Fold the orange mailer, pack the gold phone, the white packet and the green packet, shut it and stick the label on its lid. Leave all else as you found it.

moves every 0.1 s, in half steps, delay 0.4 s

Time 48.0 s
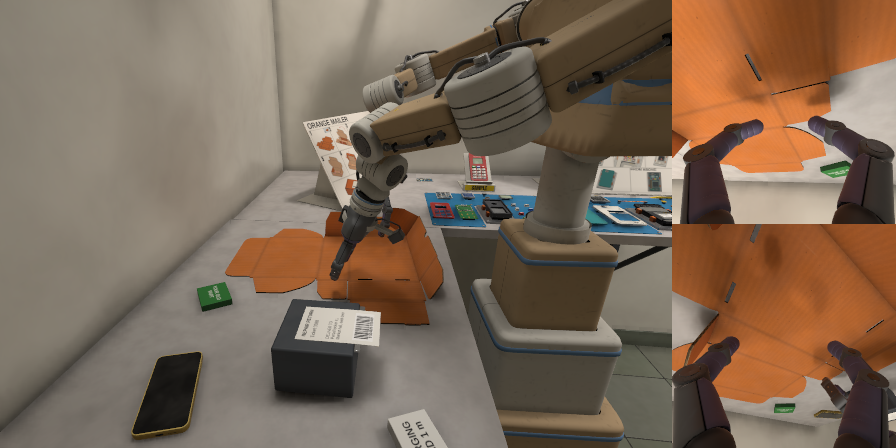C521 R516583460480596480552493415099t500442646i500557646e552501521 L500590419470593520468510406050t500535639i500469637e544506359

R513500498504492501500 L498496491502492500500
R517500497504486499500 L495494485502486500500
R519500495506484499500 L493494484502484500500
R521504496506484499500 L493494484502482498500
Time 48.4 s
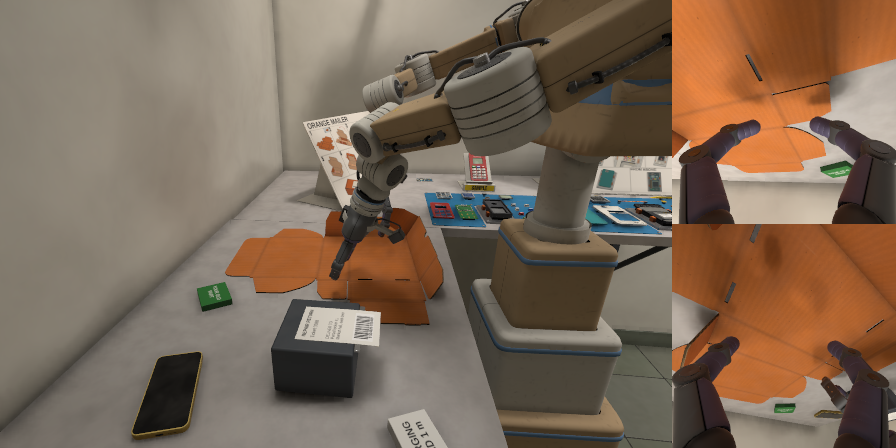C521 R516583460480596480552493415099t500442646i500557646e552501521 L500590419470593520468510406053t500536637i500466637e544506359

R525512495508480500500 L492496480502478498500
R523522496508480500500 L492496480502478498500
R514528499506488501500 L493496482502482498500
R506526499 L494496487502486498500
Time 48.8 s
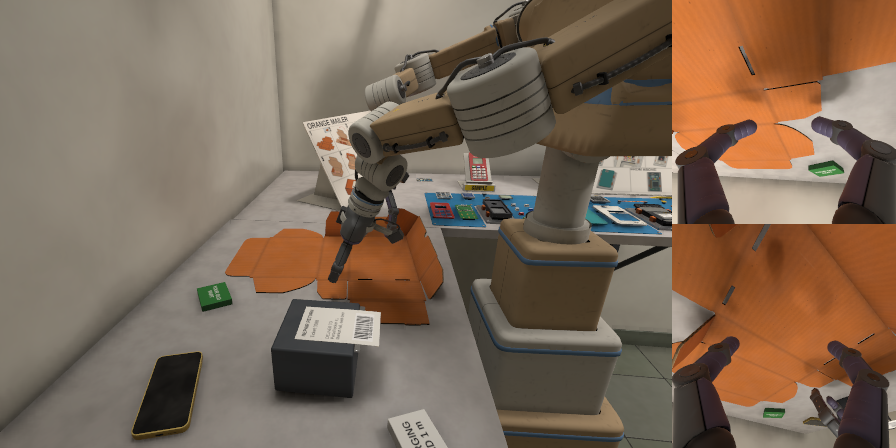C521 R519584459482597482560496420099t500442646i500557646e551501520 L498589416468593518477511403057t500537637i500464637e545506357

R502512500
hold
hold
hold
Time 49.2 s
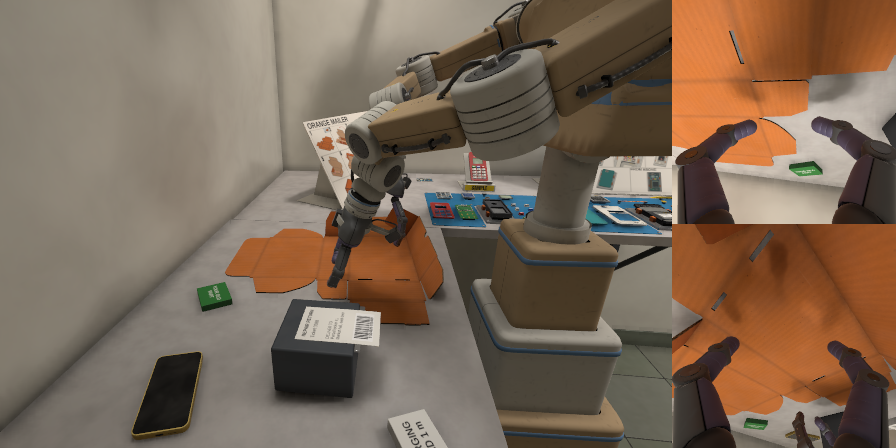C521 R523589459484598485568500427099t500442646i500557646e552502517 L496589412467593515492513401057t500537637i500463637e545506356

hold
R504496503
hold
R504496503
R504498503
hold
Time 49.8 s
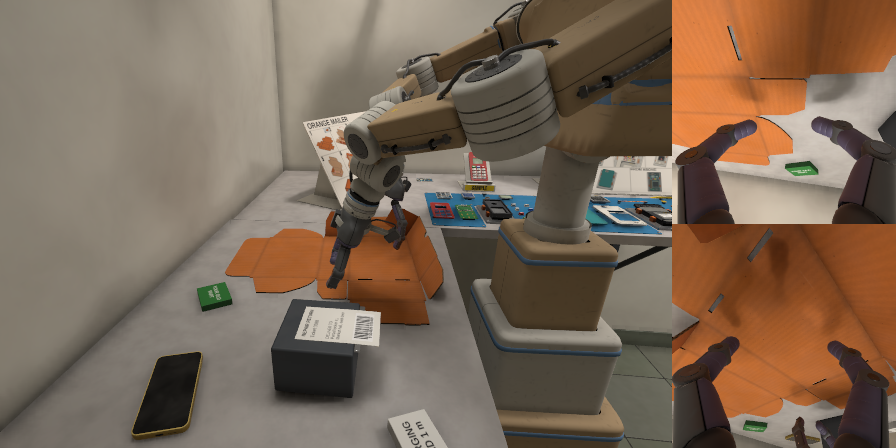C521 R523590459484598485568500427099t500442646i500557646e552503516 L496589412467593515494514401057t500537637i500463637e545506356

R504500501
R504522501 L504514501500498502500
R502550500 L506536503
R502544502 L506542503
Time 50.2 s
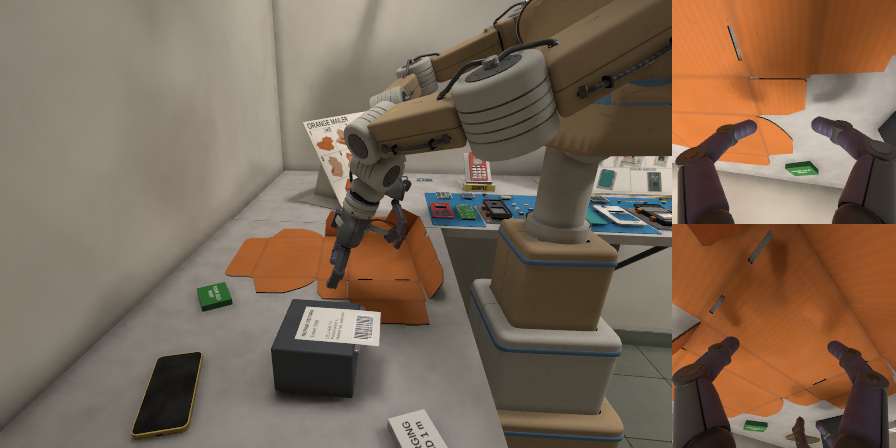C521 R523590459484598485568500427099t500442646i500557646e552503517 L496589412467593515494514401057t500537637i500463637e545506356

R504518501 L503534505
R502502500t500501500i500499500 L502484500
hold
R502498500
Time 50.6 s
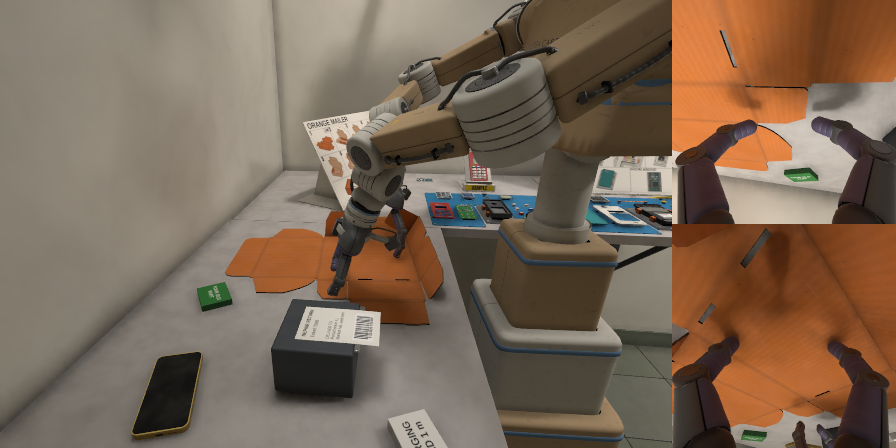C521 R523596459484598485568500427099t500442646i500558646e554506515 L496594412466593515495514401057t500537637i500463637e546509357

Ri500499501
hold
R502500500 L501498504504500501500
R502506500 L502504509510502500500
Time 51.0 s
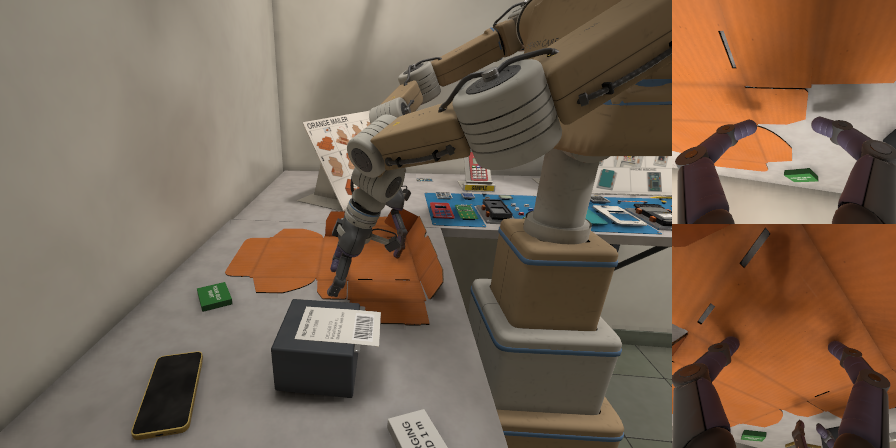C521 R523596459484598485568500427099t500442646i500558646e554506515 L496593412466593515495514401057t500537637i500463637e546509357

R502512498500498500500 L504512513516504499500
R502516498t500499500 L503514515518504499500
R500520498t500500501 L502510513523504498500
R500520498502498500500 L502500509531506500500
L503496505535506498500t500501501
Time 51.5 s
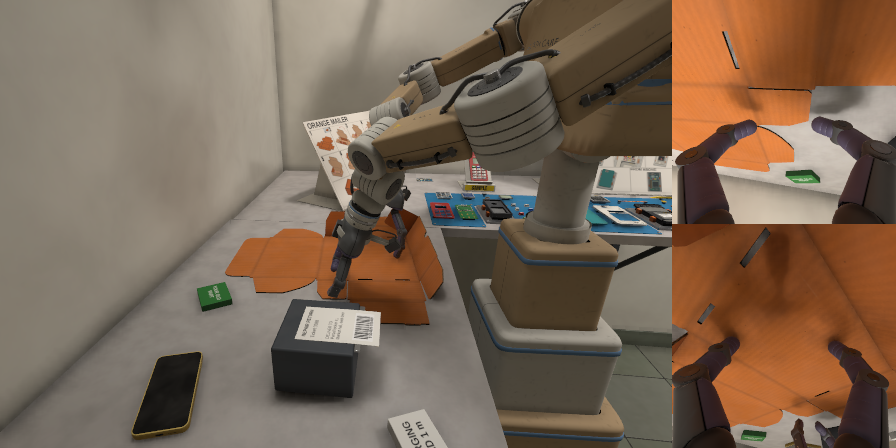C521 R523596459484598485568500427099t500442646i500558646e554506515 L496594413466592518494517402057t500537637i500463637e547510356

R500520498 L504492501533506498500
Rt500502501 L503490496527504499500
Ri500500502 L502490498516504501500t500502501
L502490498508502501500t500502501
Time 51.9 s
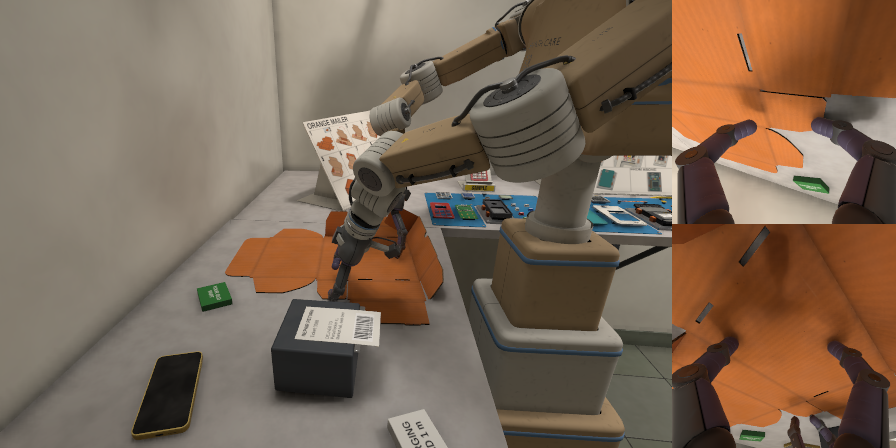C521 R523596458484598485569500428099t500441646i500557646e554506514 L496595416467588534491533406056t500536636i500463637e550512351

L502490500
Rt500502501 L502492500t500500499
L500492500t500499499
L500490500
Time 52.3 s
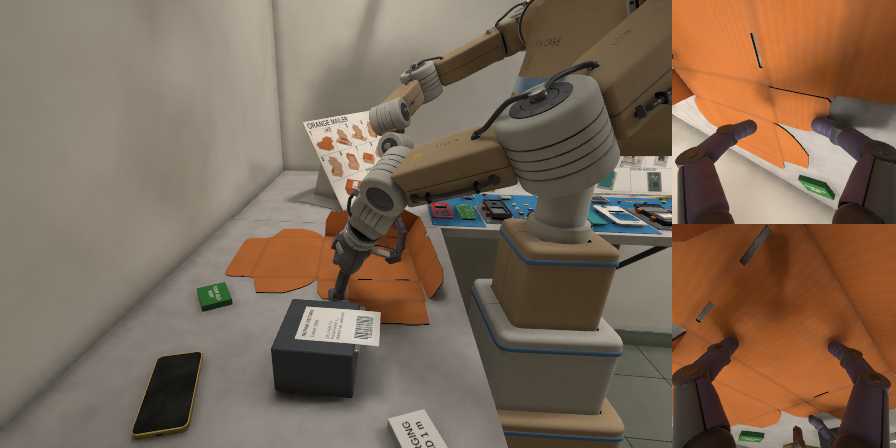C521 R523596458485598485569500428100t500441646i500558646e554506514 L497593416469581550488549414057t500537637i500463637e553513345

Ri500499502 L502488500
L502488502
L502488502
L502486502
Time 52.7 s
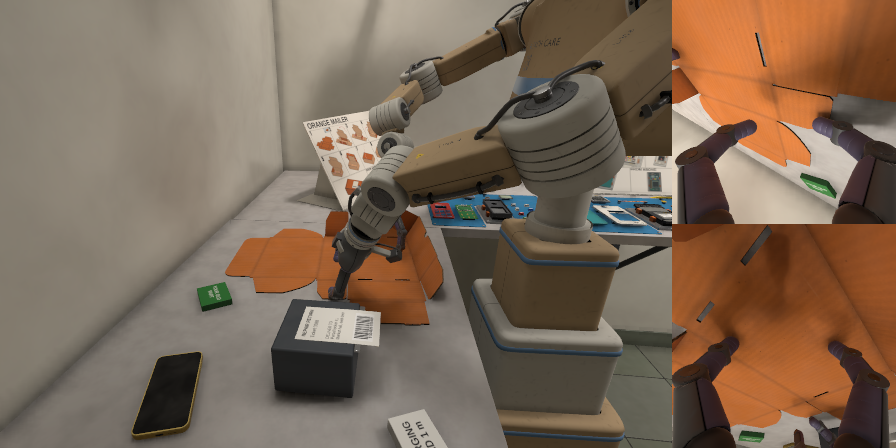C521 R523596459485598485569500428099t500442646i500558646e553506514 L497592416469580551488550414057t500538637i500463637e554513344

Rt500502501 L502484500
R502520498 L499480504498500500500
L500474512492498499500
Rt500503501 L500470522488498500500
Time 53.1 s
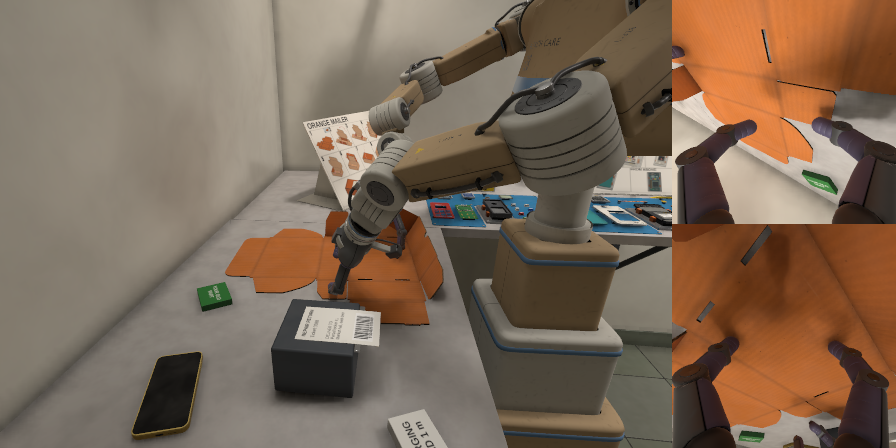C521 R523596459485598485569500428099t500442646i500558646e553506514 L497590417469580551488550414057t500537636i500463637e554512343

R504520501500502502500 L502472531484498501500
L502474523484498501500
R506522503500502500500 L501476496486498499500
R505520505 L499494471490498500500
